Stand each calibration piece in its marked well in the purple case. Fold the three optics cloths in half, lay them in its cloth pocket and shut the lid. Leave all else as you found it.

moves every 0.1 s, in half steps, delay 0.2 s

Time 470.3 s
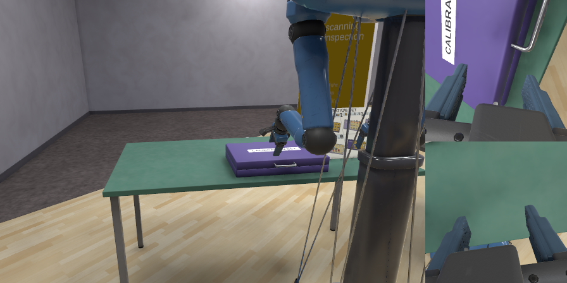C517 R693620621496594534599500512070e683576522 L569610592493582556511557418070e582568480

L487486502
hold
hold
hold
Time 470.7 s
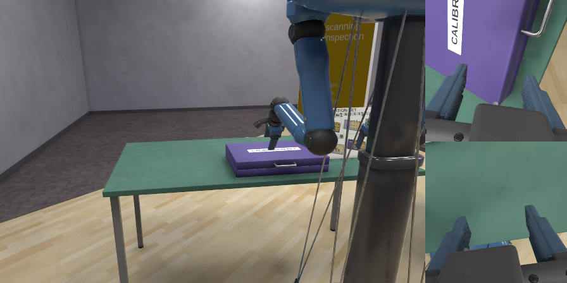C517 R692620621496594534599500513070e683576522 L564604593493585552511553416070e585570486

hold
hold
hold
hold
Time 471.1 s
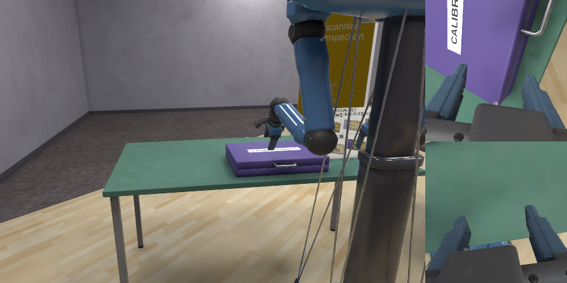C517 R692620620496594534599500513070e683576522 L564605593493585552511553416070e585570486

hold
hold
hold
hold
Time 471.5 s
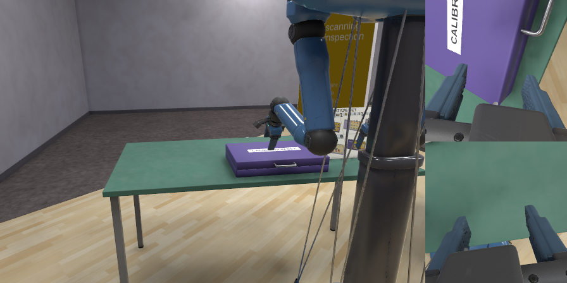C517 R692620621496594534599500513070e683576522 L564605593493585552511553416070e585570485

done
